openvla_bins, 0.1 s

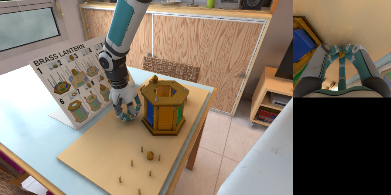R -73 75 683, 15 81 57, -58 -39 71, 19, tips 0 -18 146, 15 -5 146, 10 13 146, -11 15 146, -19 -6 146. Camera 488, -1 -82 -58

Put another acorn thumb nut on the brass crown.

128 128 128 128 128 128 7 128 128 128 128 128 128 128 128 128 128 128 128 128 128 128
